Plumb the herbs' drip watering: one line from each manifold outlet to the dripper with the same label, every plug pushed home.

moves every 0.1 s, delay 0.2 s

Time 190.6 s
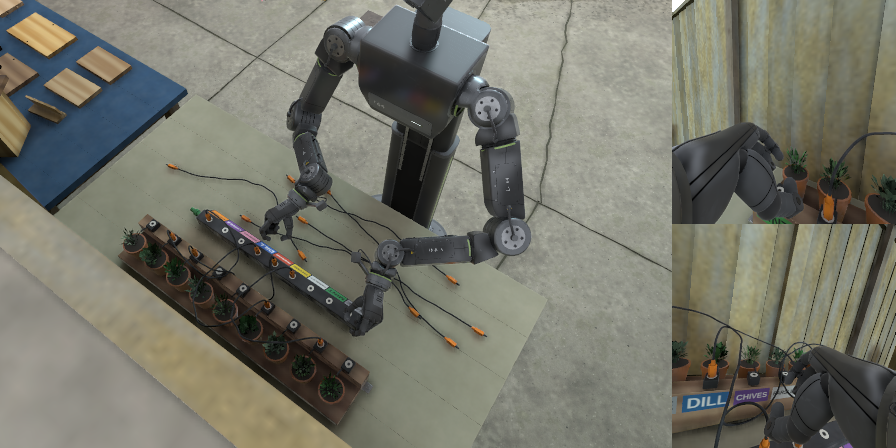C560 R456787406482578441412460473015t515520591i514559592m506537562r492534555l482532550e471780513 L511779341436566460479535591015t515480590i514441592m506463562r492466555l482467549e610755391

R470488530514489511500 L536495508496510480500
R469490531514489511500 L536496508496509480500
R469491531514488511500 L536497508496509480500
R468491532514488511500 L536497508497509479500
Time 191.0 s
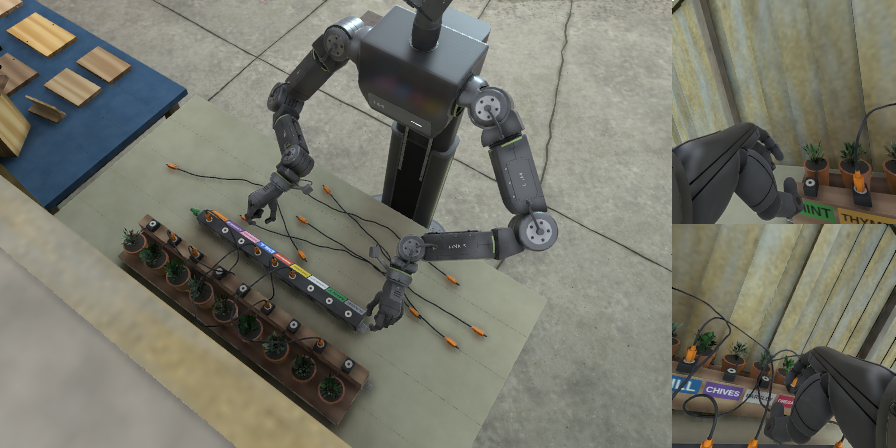C560 R446783416479585452423455455015t515520591i514559592m506537562r492534555l482532550e458770523 L524778344449578463499542591015t515480590i514441592m506463562r492466555l482467550e622746390

R467492533514488511500 L537498509497509479500
R467492534514489510500 L538498509497509480500
R469494532512490509500e478453530 L537499509497508482500
R473495528510492508500e483457526 L533499508498507484500
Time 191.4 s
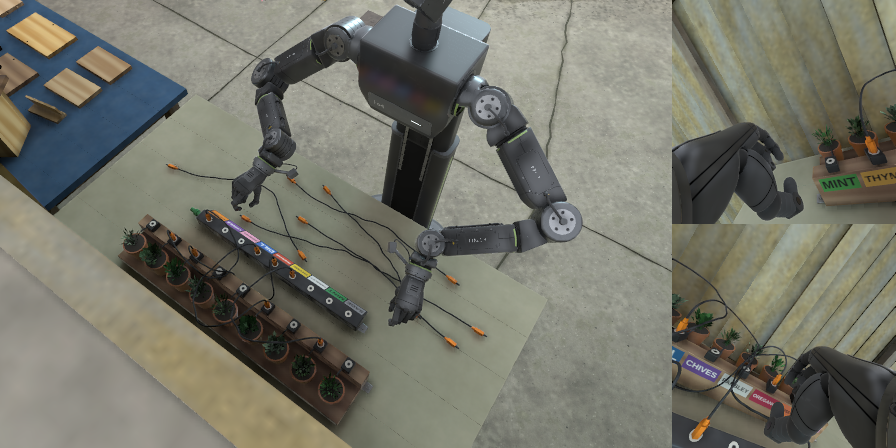C560 R435780427473589463437455437015t515520591i514559592m506537562r492534555l482532550e448756535 L537778346466587464519544588015t515480590i514441592m506463562r492466555l482468550e632737391

R478496523508494507500 L527499506498505488500
R483497517506495505500 L520500504499504491500
R490498511 L512500503
hold
